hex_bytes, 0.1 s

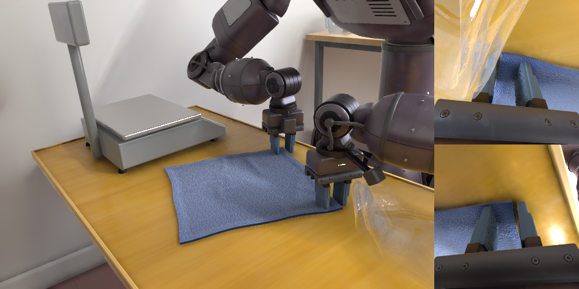R 137 415 937, -4 100 0, 98 4 22, 28. L 194 415 668, -4 100 0, -97 -3 -25, 27. Camera 1009, -3 39 92, 100 8 0

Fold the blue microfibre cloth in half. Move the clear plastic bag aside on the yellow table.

8087F37FF800800800DAE80A80B8007FA815802CFA
